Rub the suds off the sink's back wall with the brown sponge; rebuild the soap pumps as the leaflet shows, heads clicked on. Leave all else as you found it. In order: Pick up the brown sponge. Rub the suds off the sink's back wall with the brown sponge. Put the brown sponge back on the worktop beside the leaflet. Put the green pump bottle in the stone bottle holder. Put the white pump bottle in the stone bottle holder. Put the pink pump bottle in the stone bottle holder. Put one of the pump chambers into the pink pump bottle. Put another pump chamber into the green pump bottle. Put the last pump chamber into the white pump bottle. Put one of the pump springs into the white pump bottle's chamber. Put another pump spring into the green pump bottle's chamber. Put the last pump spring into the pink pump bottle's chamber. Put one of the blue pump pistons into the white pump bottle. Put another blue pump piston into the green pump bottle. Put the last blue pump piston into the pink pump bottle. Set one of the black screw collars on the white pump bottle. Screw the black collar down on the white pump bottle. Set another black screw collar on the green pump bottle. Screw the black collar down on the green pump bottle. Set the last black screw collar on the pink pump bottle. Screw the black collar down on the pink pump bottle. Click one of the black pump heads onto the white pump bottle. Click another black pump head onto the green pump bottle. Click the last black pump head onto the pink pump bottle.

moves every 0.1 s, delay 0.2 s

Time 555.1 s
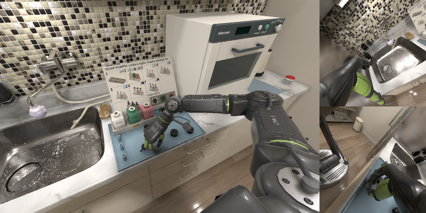C541 R497628328500600500418500443010t515532624i524557626m507558626r490541566l479539559e587566326 L369532255500600500547500412096t515512623i521394624m504394625r487393622l472396602e385526171 E472541

Rt499500500i500499499m499494500
R501498501t500504499i499496499m500498499
R498493504500503500500t501509497i499495498m500498498r500500497l500500498
R494486509500506500500t501508498i499496499m500500499
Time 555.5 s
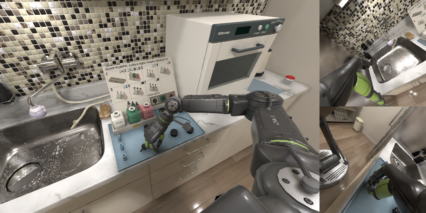C541 R497628329500600500417500444008t515532625i524555626m506555626r490541566l479539559e587566326 L369532255500600500547500412096t515512623i521394624m504394625r487393622l472396602e385526171 E472541

R488475516500511500500m500499498l501500497
R483467522500515500500t501505498r500500497
R482467524500517500500l500501498e490486507
R482470525500518500500e489485507
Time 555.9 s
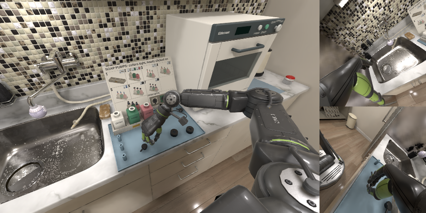C541 R492619335501600500410500457007t515533624i524555626m506556625r491541563l479540556e584563328 L369532255500600500547500412096t515512623i521394624m504394625r487393622l472396602e385526171 E472541

R482474524501518501500m500498500r499501498l500501498e490486506
R483477523501518501500t501506499i499495498e488489506
R484479523500518500500
R483480524500518500500r500501499
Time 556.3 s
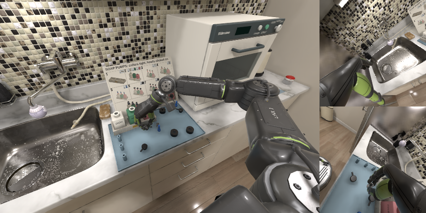C541 R484607346500600500401500483007t515533624i524555626m507556625r490541560l478541554e580557331 L369532255500600500547500412096t515512623i521394624m504394625r487393622l472396602e385527171 E472541

R482483525501518500500t501507498
R481485526501517500500t501508498m500497498r500501499l500500499
R479488529501517500500r500500499
R478492531501516500500r500500498l500500499
